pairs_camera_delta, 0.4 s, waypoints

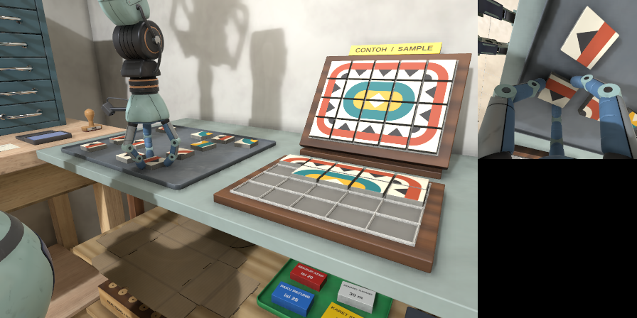R -195 2 675, 2 95 32, 61 -27 74, 48, tips 0 -29 146, 30 15 146, -30 15 146. Base. Camera 229, -1 -95 -31

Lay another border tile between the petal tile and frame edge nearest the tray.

position x=+0 y=-2 z=-1 rotation rx=-0.6 ry=+0.1 rz=-0.4 grip=-15 thumb thumb_x=+0 thumb_y=+17 thumb_z=-7 index index_x=-29 index_y=-14 index_z=-13 middle middle_x=+29 middle_y=-14 middle_z=-13 | base forward=+0 left=+0 turn_left=+0.0
